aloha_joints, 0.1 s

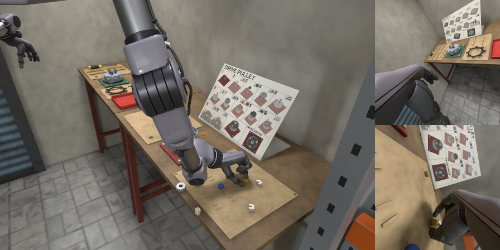R joints -31 20 53 -79 -44 110, 96 -580 19, -23 -60 -76, 79 -58 21, 13, tips 15 27 124, 22 66 126, 5 43 74, -11 40 66, -27 37 59. L joints 21 21 80 23 -65 -4, 592 425 260, 0 0 -100, -100 0 0, 96, tips 15 12 123, 26 -105 124, 5 -106 125, -16 -106 122, -40 -102 103. Torso joints 742. Base. Camera -541 -424 594, 86 5 -50, 6 -100 0
[0.372, 0.370, 1.399, 0.394, -1.137, -0.068, 1.00, 0.015, 0.012, 0.123, 0.026, -0.105, 0.124, 0.005, -0.106, 0.125, -0.016, -0.106, 0.122, -0.040, -0.102, 0.103, -0.544, 0.358, 0.927, -1.377, -0.769, 1.921, 0.14, 0.015, 0.027, 0.124, 0.022, 0.066, 0.126, 0.005, 0.043, 0.074, -0.011, 0.040, 0.066, -0.027, 0.037, 0.059, 0.742, 0.000, 0.000, 0.000]

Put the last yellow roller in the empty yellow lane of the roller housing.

[0.372, 0.370, 1.399, 0.394, -1.137, -0.068, 1.00, 0.015, 0.012, 0.123, 0.026, -0.105, 0.124, 0.005, -0.106, 0.125, -0.016, -0.106, 0.122, -0.040, -0.102, 0.103, -0.544, 0.358, 0.928, -1.376, -0.768, 1.921, 0.06, 0.015, 0.032, 0.124, 0.021, 0.061, 0.126, 0.005, 0.043, 0.074, -0.011, 0.040, 0.066, -0.027, 0.037, 0.059, 0.742, 0.000, 0.000, 0.000]
